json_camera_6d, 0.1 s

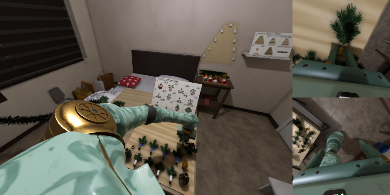R 384 227 5, 0 81 59, 52 50 -69, 110. L 257 299 740, 1 81 58, 93 21 -31, 28. Base. Head 59 36. Camera 730, 0 -81 -59
{"right": {"position": [0.384, 0.227, 0.005], "rotation": [0.854, -0.304, 0.422, 0.521, 0.503, -0.690], "gripper": 0.110}, "left": {"position": [0.257, 0.299, 0.740], "rotation": [0.373, -0.546, 0.751, 0.928, 0.209, -0.309], "gripper": 0.028}, "base": [0.000, 0.000, 0.000], "head": [1.024, 0.631]}

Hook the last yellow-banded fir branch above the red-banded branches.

{"right": {"position": [0.384, 0.227, 0.005], "rotation": [0.854, -0.304, 0.422, 0.521, 0.504, -0.690], "gripper": 0.110}, "left": {"position": [0.257, 0.308, 0.747], "rotation": [0.372, -0.549, 0.748, 0.928, 0.207, -0.310], "gripper": 0.028}, "base": [0.000, 0.000, 0.000], "head": [1.024, 0.631]}
